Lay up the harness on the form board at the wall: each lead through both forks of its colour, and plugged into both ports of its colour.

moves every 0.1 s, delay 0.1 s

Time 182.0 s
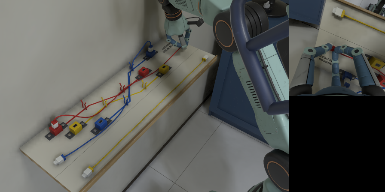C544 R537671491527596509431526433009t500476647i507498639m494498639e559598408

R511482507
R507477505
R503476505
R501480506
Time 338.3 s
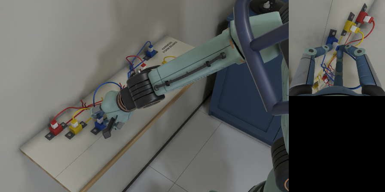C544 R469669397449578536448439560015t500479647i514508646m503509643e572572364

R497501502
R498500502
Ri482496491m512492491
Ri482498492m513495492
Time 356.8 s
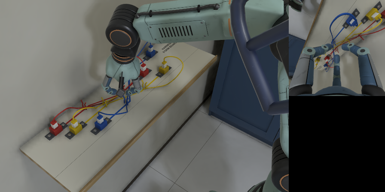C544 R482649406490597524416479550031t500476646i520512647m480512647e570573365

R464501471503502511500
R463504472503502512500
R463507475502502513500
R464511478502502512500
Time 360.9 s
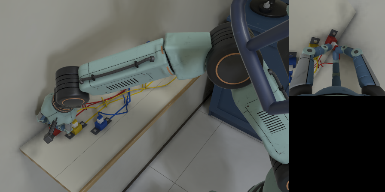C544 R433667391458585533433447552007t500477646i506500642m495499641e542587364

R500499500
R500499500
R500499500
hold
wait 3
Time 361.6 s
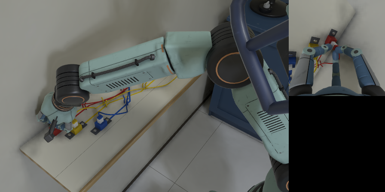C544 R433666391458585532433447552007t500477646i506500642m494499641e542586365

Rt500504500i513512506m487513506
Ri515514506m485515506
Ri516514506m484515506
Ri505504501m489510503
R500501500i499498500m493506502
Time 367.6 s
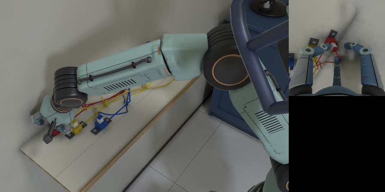C544 R432668392458585533433447552041t500474646i525515647m475515647e541588365

R508496494
R512493491
R516488488
R519484486
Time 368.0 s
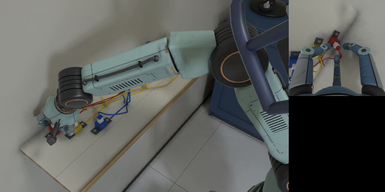C544 R436666389458585533433447552037t500474646i523513647m477514647e544585364

R523479484499500499500
R527476484498500498500
R529472486498500497500
R529468489497500496500
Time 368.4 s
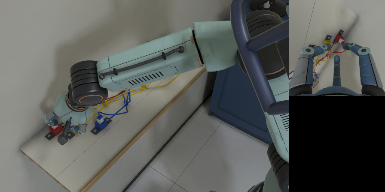C544 R447656382459586531432449552037t500473646i523513647m477514647e554579362

R527462494497500496500
R524457500497500496500
R521455505498500496500
R519454507498501496500
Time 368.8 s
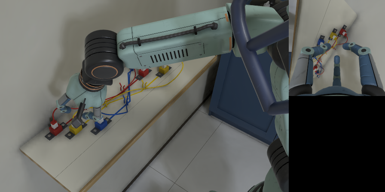C544 R459639380464589528429454554037t500473646i523513647m477514647e567574362

R518453508498501497500
R516458507498500497500
R512469505
R507481504499500498500
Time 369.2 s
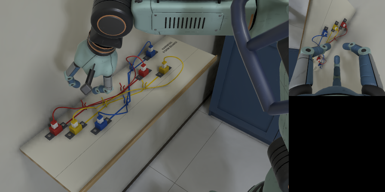C544 R466620383468591525427459555037t500473646i523513647m477514647e573572362

R504491502
R501498501
hold
hold
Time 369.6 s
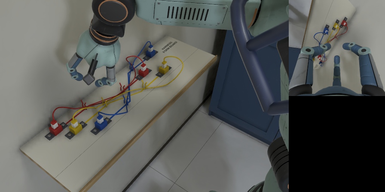C544 R468616384469592525427460556037t500473646i523513647m477514647e573572362

hold
hold
hold
hold
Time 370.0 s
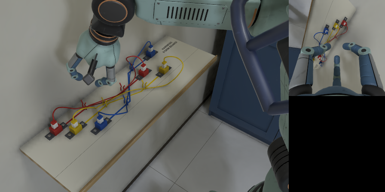C544 R468616384469592525427460556037t500473646i523513647m477514647e573572362

hold
hold
hold
hold
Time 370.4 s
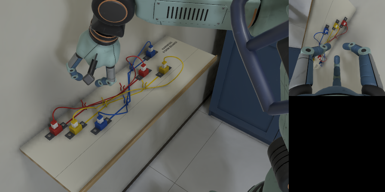C544 R468616384469592525427460556037t500473646i523513647m477514647e573572362

done
